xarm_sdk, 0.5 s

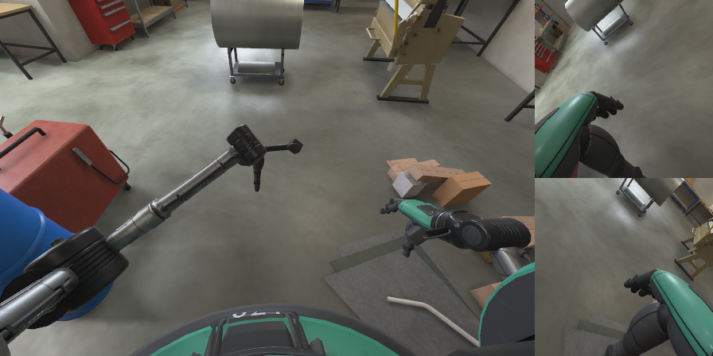R 296 -358 193, 0 0 -100, 100 0 0, 96, tips 15 -12 123, 21 106 124, 4 106 125, -13 107 122, -28 104 102. L 496 -9 230, 0 0 -100, -100 0 0, 96, tips 15 12 123, 21 -106 124, 4 -106 125, -13 -107 122, -28 -104 102. Base. Head -5 50. Camera 77 -6 701, 64 -6 -77, -9 -100 0
right.set_servo_cartesian([296.2, -358.2, 192.7, 180.0, 0.0, 90.0])
right.set_gripper_position(850)
right.move_thumb(14.9, -12.0, 123.1)
right.move_index(21.1, 105.6, 124.2)
right.move_middle(3.9, 106.3, 125.3)
right.move_ring(-12.6, 106.7, 121.6)
right.move_little(-28.2, 104.3, 102.2)
left.set_servo_cartesian([496.3, -9.1, 230.3, 180.0, 0.0, -90.0])
left.set_gripper_position(850)
left.move_thumb(15.0, 12.0, 123.1)
left.move_index(21.1, -105.6, 124.2)
left.move_middle(4.0, -106.2, 125.3)
left.move_ring(-12.6, -106.9, 121.5)
left.move_little(-28.2, -104.4, 102.2)
base.move(0.0, 0.0, 0.0)
head.move(-5.0, 50.1)

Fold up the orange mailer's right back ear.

right.set_servo_cartesian([296.7, -358.6, 192.1, 180.0, 0.0, 90.0])
left.set_servo_cartesian([496.9, -9.5, 229.8, 179.9, 0.0, -90.0])
base.move(30.1, 7.4, -1.3)
head.move(-4.9, 50.1)
